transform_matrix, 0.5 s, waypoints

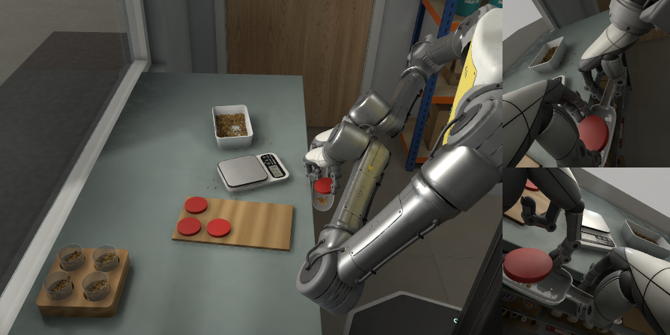R 415 -161 -4, -4 16 -99, 98 20 0, 15, tips 16 35 134, 26 66 135, 7 66 135, -11 47 60. L 390 -67 32, -13 -7 -99, -84 54 7, 55, tips 13 -14 134, 26 -85 136, 7 -85 136, -11 -44 67. Base. Camera 210 950 863, 29 -74 -61, -93 -36 0
right matrix: -0.193 0.981 -0.036 0.415 0.968 0.196 0.155 -0.161 0.159 -0.004 -0.987 -0.004; gripper: 0.015; thumb: 0.016 0.035 0.134; index: 0.026 0.066 0.135; middle: 0.007 0.066 0.135; ring: -0.011 0.047 0.060
left matrix: -0.534 -0.836 -0.131 0.390 -0.835 0.545 -0.073 -0.067 0.132 0.071 -0.989 0.032; gripper: 0.055; thumb: 0.013 -0.014 0.134; index: 0.026 -0.085 0.136; middle: 0.007 -0.085 0.136; ring: -0.011 -0.044 0.067
base: 0.000 0.000 0.000

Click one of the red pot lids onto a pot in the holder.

right matrix: -0.200 0.979 -0.036 0.415 0.967 0.203 0.155 -0.160 0.159 -0.004 -0.987 -0.004; gripper: 0.000; thumb: 0.009 0.058 0.125; index: 0.024 0.054 0.130; middle: 0.006 0.056 0.131; ring: -0.011 0.046 0.061
left matrix: -0.574 -0.813 -0.096 0.394 -0.813 0.580 -0.052 -0.066 0.098 0.048 -0.994 0.052; gripper: 0.041; thumb: 0.012 -0.017 0.134; index: 0.026 -0.083 0.136; middle: 0.007 -0.084 0.135; ring: -0.011 -0.044 0.068
base: 0.000 0.000 -0.001
